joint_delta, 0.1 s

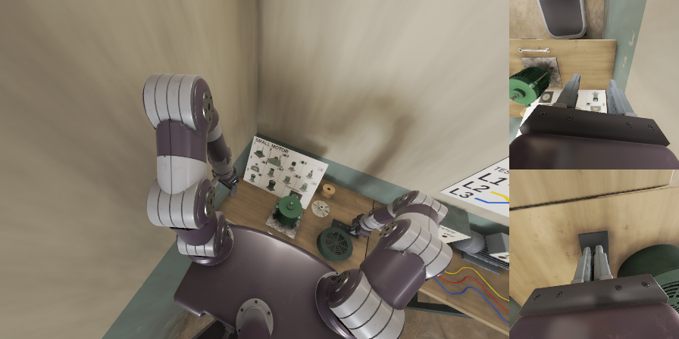R joints 26 72 25 68 2 15 -115, 430 -366 23, 1 0 -100, -100 4 -1, 9. L joints 18 6 28 132 -1 14 -34, 285 263 299, 0 0 -100, 28 96 0, 50. Torso joints 902. Base. Camera 9 27 946, 52 22 -83, 38 -92 0

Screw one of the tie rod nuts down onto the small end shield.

R499488502509500501501491 B500500500
